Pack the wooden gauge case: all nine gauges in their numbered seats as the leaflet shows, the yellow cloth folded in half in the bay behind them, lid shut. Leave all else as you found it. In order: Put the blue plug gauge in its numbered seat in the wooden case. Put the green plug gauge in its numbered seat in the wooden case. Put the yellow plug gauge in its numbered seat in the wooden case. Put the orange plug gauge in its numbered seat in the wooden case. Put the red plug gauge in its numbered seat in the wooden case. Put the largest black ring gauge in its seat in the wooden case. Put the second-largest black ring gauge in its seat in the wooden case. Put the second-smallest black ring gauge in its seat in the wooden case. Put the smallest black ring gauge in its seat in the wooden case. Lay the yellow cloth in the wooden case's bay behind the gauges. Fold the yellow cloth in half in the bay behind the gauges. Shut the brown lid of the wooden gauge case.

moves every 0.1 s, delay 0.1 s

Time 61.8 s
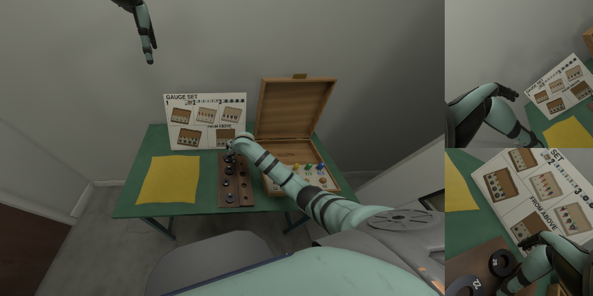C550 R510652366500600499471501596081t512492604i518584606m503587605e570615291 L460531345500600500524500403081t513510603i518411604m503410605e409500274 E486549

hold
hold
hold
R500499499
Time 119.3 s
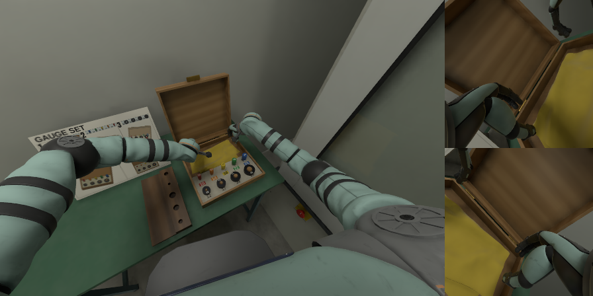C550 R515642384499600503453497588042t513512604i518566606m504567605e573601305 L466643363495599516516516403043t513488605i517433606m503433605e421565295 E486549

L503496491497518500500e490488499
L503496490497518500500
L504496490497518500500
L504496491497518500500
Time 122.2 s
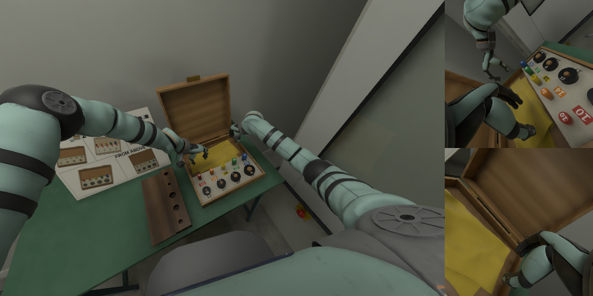C550 R516642383500600500450500587042t513512604i518566606m504567605e575601306 L474640348500600500421500439045t513489605i517432606m503432605e428539297 E486549

R500502498500489500500 L496505503501483500500
R500502498500488500500 L496505503501482500500
R499502498501488501500 L496505504500482500500
R500502497501488501500 L496505504500483500500
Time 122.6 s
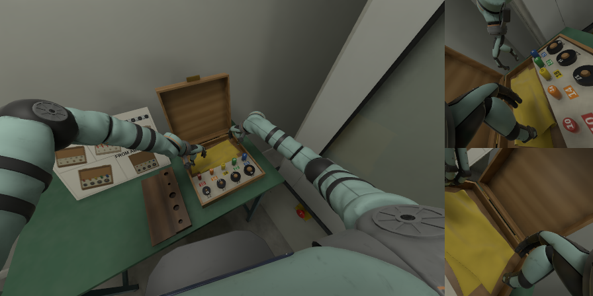C550 R516643383500600500438500579042t513512604i518566606m504567605e575599306 L473642350500600500437500423050t513492605i517429606m503430605e422545297 E486549

R500502497500488500500 L496504504501483500500
R500503498500488500500 L497505504501482500500
R499503498500487501500 L497505504501482500500
R499502497500487501500 L496505503501482500500
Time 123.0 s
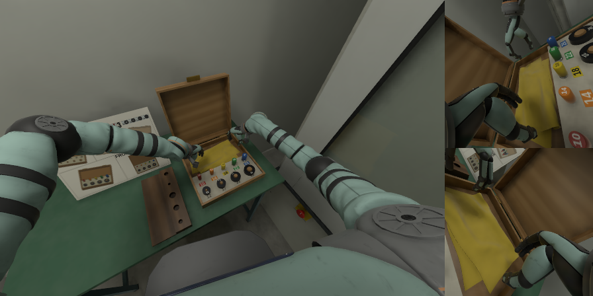C550 R516646382499600501423499564042t513512604i518566606m504567605e576598307 L471645353500600500463500407050t513492605i517429606m503430605e419552296 E486549

R500502497500488500500 L496505503501482500500
R500503498500488500500 L497505504501483500500
R500503498501488500500 L497505504500483500500
R500502498501488500500 L497505504500482500500
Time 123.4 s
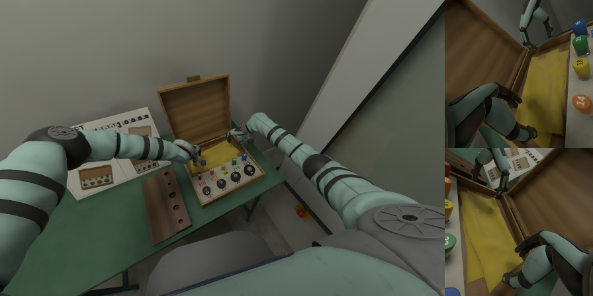C550 R516647382498600501413498550042t513512604i518566606m504567605e574598309 L470648354500600500487500401050t513492605i517429606m503430605e420558295 E486549

R499502498500488500500 L497505504501482500500e513509502
R499503497500488500500 L497504504501483500500
R500503498500488501500 L496504504501483500500
R500508498500491500500 L497504503500482500500
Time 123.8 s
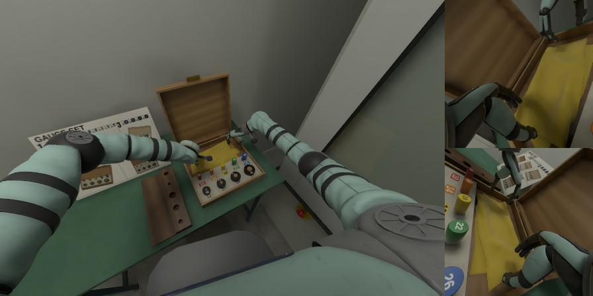C550 R516649381498600501405498532042t513512604i518566606m504567605e570596310 L469650357500600500514500401050t513492605i517429606m503430605e424562296 E486549

R499515497500495500500 L497505503500482500500
R500517498500498500500 L497507502501484500500
R499517498 L497508502501486501500
R499512498 L498512502500491501500
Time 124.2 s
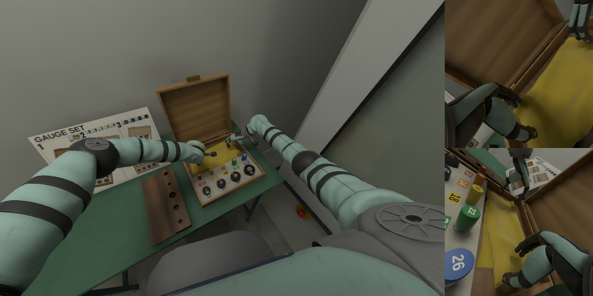C550 R516657381497600500403497523042t513512604i518566606m504567605e565596311 L467654359500600501542500409050t513492605i517429606m503430605e430567296 E486549

R500507498 L498516501
R500504499 L499513499
R499503498 L500508498
L499503498
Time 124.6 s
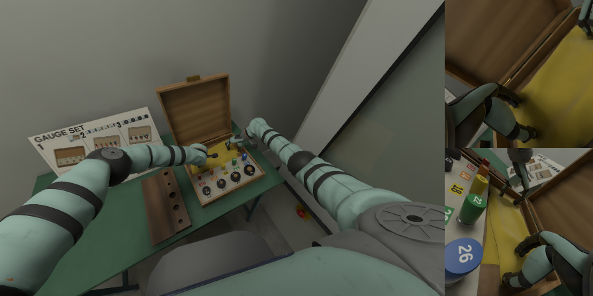C550 R516661381497600500403497523042t513512604i518566606m504567605e562597312 L467661360500600500547500412050t513492605i517429606m503430605e435573295 E486549

hold
Lm500499500
hold
Rt501503501i500497500m500497500 Lt500497500i500501500m500503500
R500500499501500501500t500509500i500491500m500491500 Lt500492500i500507500m500508500
R500500499501500502500t500512500i500487500m500488500 Lt500489500i500511500m500512500
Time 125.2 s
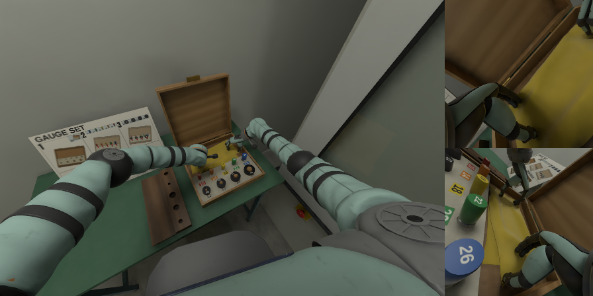C550 R516661381497600501403497523042t512512604i518566606m504566605e562597312 L467661360500600500547501412050t513492605i517429606m503430605e435574295 E486549

Rt500512500i500487500m500488500 Lt500489500i500511500m500512500
R499500498t500511500i500493500m500489500 Lt500489500i500513500m500512500
Rt501509500i500494500m500494500 Lt500489500i500513500m500511500
Rt501504500m500495500 Lt500488499i500507499m500505500
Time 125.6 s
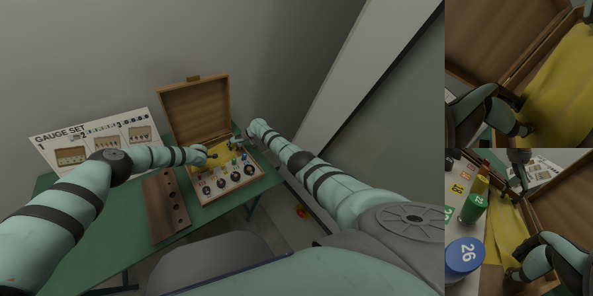C550 R516661382496600501403495523020t512522605i518553606m504555606e562597312 L467661360500600500547500412031t513485605i517440606m503442605e435574295 E486549

Rt500503500m500499500 Lt500493499m500501500
Rt501507498i500494498m500496499 Lt501491498i500507498m500503499
Rt501513495i499490496m500494497 Lt501486496i500511497m500506498
Rt501512496 Lt502482493i499514495m500507497
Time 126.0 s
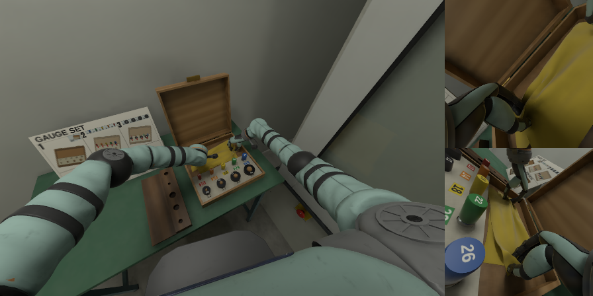C550 R516661381495600501403495523008t513529605i518549606m504550606e562597312 L467661360500600500547500412013t513475604i517450605m503449605e435574295 E486549

Rt501506498i500496499m500497499 Lt501485494m500506498
Rt501504499
Ri500497499 Li500509497
Rt500503499 L499499499t501488496m501504499
